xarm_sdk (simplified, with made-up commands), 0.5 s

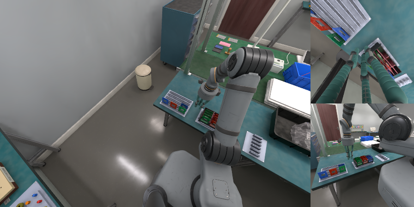R 529 187 876, 0 0 -100, 100 0 0, 22. Base. Camera -2 207 1584, 45 30 -84, 56 -83 0
arm.set_servo_cartesian([529.0, 187.3, 876.0, 180.0, 0.0, 89.8])
arm.set_gripper_position(146)
base.move(0.0, 0.0, 0.0)

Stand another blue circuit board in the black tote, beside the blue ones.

arm.set_servo_cartesian([504.8, 274.2, 866.9, 180.0, -0.2, 90.0])
